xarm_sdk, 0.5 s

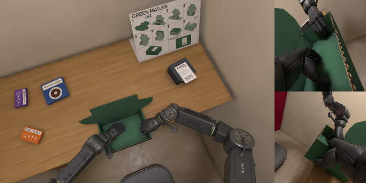R 438 -116 827, -15 20 -97, 4 98 19, 12, tips 13 28 104, 17 52 104, 3 53 104, -10 54 101, -23 54 91. L 485 37 814, 0 0 -100, -43 90 0, 63, tips 12 -1 105, 16 -75 105, 3 -77 105, -11 -79 102, -23 -80 90. Base. Camera 354 -28 1788, 32 -11 -94, -35 -94 0
right.set_servo_cartesian([438.2, -115.6, 826.8, 168.8, -8.8, 179.3])
right.set_gripper_position(125)
right.move_thumb(13.0, 28.5, 103.8)
right.move_index(17.3, 52.5, 104.2)
right.move_middle(3.4, 53.3, 103.6)
right.move_ring(-10.2, 53.7, 101.4)
right.move_little(-22.8, 54.3, 91.2)
left.set_servo_cartesian([484.8, 37.4, 814.3, -179.8, 0.0, -154.7])
left.set_gripper_position(660)
left.move_thumb(11.9, -0.8, 104.6)
left.move_index(16.2, -74.9, 105.3)
left.move_middle(3.1, -77.1, 104.6)
left.move_ring(-10.8, -78.8, 102.2)
left.move_little(-23.3, -79.8, 89.7)
base.move(0.0, 0.0, 0.0)

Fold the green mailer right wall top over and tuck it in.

right.set_servo_cartesian([438.0, -116.1, 831.2, 163.1, 0.8, 178.6])
right.set_gripper_position(0)
right.move_thumb(16.1, 56.5, 89.7)
right.move_index(16.9, 41.4, 100.1)
right.move_middle(3.6, 49.2, 101.9)
right.move_ring(-10.1, 51.5, 100.6)
right.move_little(-22.1, 53.2, 91.0)
left.set_servo_cartesian([483.2, 38.0, 804.2, -180.9, -0.3, -155.0])
left.set_gripper_position(689)
left.move_thumb(12.4, -0.4, 104.7)
left.move_index(17.6, -77.7, 105.4)
left.move_middle(3.3, -78.6, 105.5)
left.move_ring(-10.8, -78.1, 102.6)
left.move_little(-23.7, -80.2, 90.0)
base.move(0.1, 0.1, 0.0)
